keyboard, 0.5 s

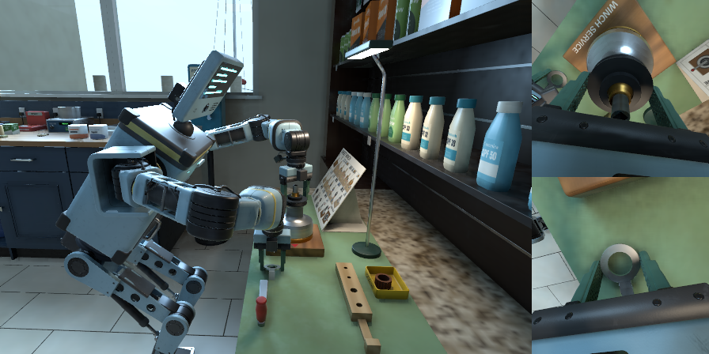R 24 544 868, 1 100 1, 100 -1 -6, 53. L 107 382 1049, 0 100 0, 85 0 53, 85. Base. Camera 559, 0 28 96, 100 -1 0

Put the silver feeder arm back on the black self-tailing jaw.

R> r1 x10 L> d1 s1 z19
